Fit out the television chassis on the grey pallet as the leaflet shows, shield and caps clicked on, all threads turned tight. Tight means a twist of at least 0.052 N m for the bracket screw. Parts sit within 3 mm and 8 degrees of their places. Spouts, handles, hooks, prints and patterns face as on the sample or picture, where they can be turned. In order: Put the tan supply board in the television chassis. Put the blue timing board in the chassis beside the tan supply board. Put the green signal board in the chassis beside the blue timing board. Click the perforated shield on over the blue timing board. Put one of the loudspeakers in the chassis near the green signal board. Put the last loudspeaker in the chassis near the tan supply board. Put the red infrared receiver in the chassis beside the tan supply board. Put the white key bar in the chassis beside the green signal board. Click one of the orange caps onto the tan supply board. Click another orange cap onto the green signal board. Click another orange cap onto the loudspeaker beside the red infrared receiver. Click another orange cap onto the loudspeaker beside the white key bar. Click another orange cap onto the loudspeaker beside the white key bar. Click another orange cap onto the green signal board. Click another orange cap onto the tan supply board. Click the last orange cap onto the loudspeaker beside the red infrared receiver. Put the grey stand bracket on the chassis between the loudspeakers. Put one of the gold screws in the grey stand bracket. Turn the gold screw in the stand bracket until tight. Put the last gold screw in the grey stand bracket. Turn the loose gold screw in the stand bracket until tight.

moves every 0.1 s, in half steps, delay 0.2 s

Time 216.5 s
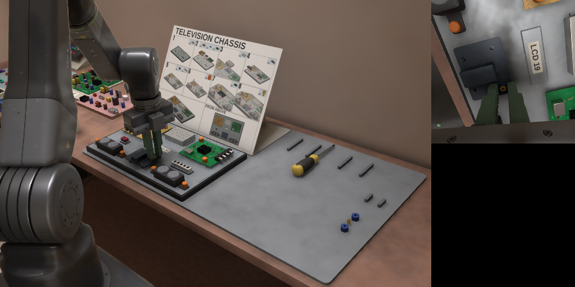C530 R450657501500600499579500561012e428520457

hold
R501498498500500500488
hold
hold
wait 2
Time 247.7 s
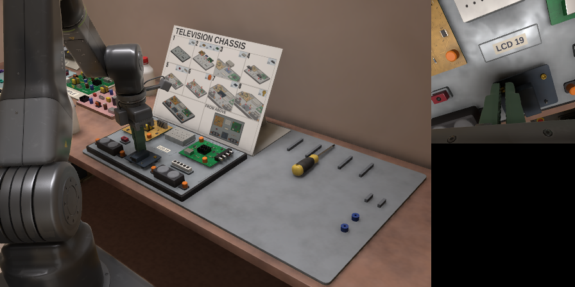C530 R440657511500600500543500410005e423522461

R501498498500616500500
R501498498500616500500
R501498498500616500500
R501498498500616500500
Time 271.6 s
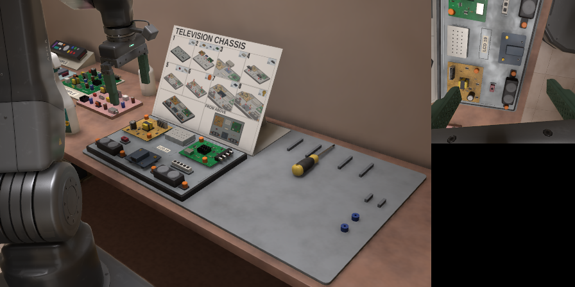C530 R440618511500600500452500412110e422508435

hold
hold
hold
hold
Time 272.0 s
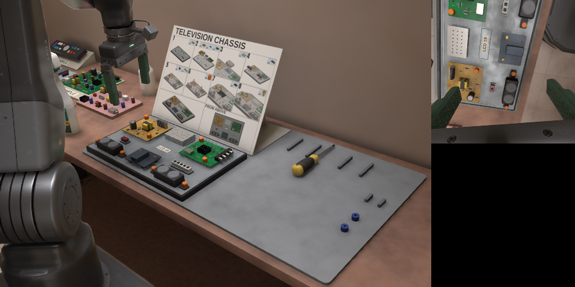C530 R440618511500600500452500412110e422508435

done
